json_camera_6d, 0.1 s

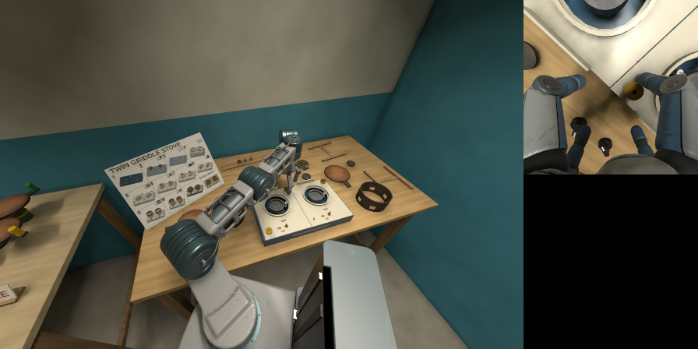R 111 39 924, 0 74 67, -95 20 -22, 110, tips 0 -65 158, 69 0 157, 0 64 157, -64 0 158. Base. Head -77 42. Camera 724, 0 -74 -67
{"arm": {"position": [0.111, 0.039, 0.924], "rotation": [0.300, 0.641, -0.706, -0.954, 0.202, -0.221], "gripper": 0.110, "thumb": [0.000, -0.065, 0.158], "index": [0.069, 0.000, 0.157], "middle": [0.000, 0.064, 0.157], "ring": [-0.064, 0.000, 0.158]}, "base": [0.000, 0.000, 0.000], "head": [-1.344, 0.739]}

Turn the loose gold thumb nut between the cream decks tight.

{"arm": {"position": [0.101, 0.035, 0.928], "rotation": [0.294, 0.643, -0.707, -0.956, 0.198, -0.218], "gripper": 0.110, "thumb": [0.000, -0.064, 0.158], "index": [0.065, 0.000, 0.158], "middle": [0.000, 0.064, 0.157], "ring": [-0.064, 0.000, 0.158]}, "base": [0.000, 0.000, 0.000], "head": [-1.344, 0.739]}
